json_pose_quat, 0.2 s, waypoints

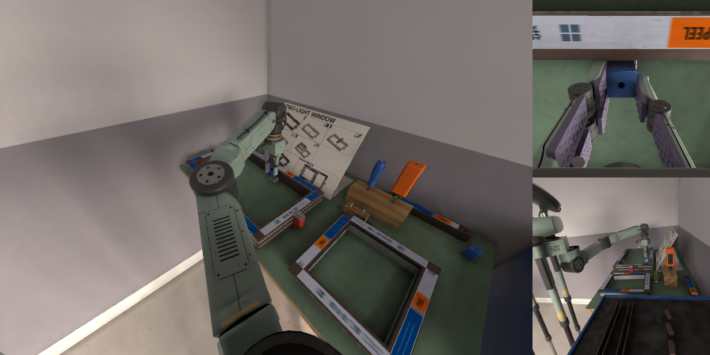R 845 215 63, 0 0 -100, -50 -87 0, 24. Base. Camera 238 29 506, 75 27 -61, 33 -94 0
{"arm": {"position": [0.845, 0.215, 0.063], "rotation": [0.001, 0.966, -0.260, 0.001], "gripper": 0.024}, "base": [0.000, 0.000, 0.000]}

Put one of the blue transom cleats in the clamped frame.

{"arm": {"position": [0.845, 0.215, 0.051], "rotation": [0.001, 0.966, -0.259, 0.001], "gripper": 0.000}}
